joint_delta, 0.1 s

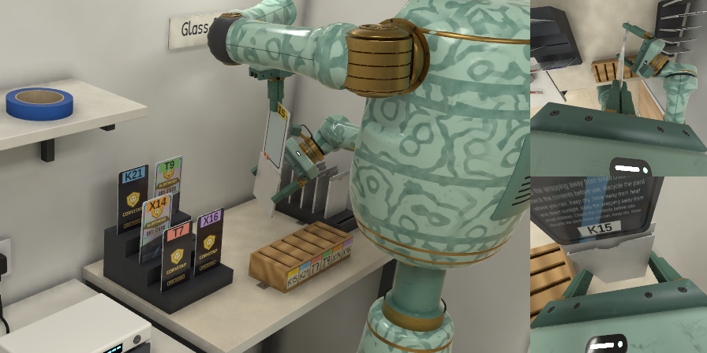R joints 13 8 -15 81 70 -68 116, 486 -77 158, 40 66 -64, 91 -24 33, 93. L joints 85 5 -86 75 122 -106 87, 452 -38 375, -7 -9 -99, -28 -95 11, 1. Torso joints 530. Base. Camera -607 1243 875, 59 -71 -38, -74 -67 10

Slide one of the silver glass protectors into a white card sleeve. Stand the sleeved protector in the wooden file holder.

R500500500500501500499490 L494497499492491504493499 B500500500
